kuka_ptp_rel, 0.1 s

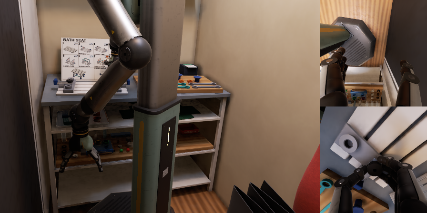R joints 38 60 -68 103 -70 -29 119, 395 -334 865, 0 -1 -100, 100 6 0, 29, tips 0 -22 144, 23 17 145, 0 25 146, -23 17 145. L joints -49 2 0 97 0 -48 -131, 74 251 671, 0 2 -100, 66 75 1, 126, tips 0 76 145, 23 -74 147, 0 -74 147, -23 -74 147. Torso joints 903. Base. Camera -645 889 1301, 47 -81 -35, -85 -52 6

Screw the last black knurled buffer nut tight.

R: PTP_REL {A1 -1.09, A2 -0.36, A3 1.47, A4 0.10, A5 -0.58, A6 -0.82, A7 11.42}
R: GRIP(14.2)
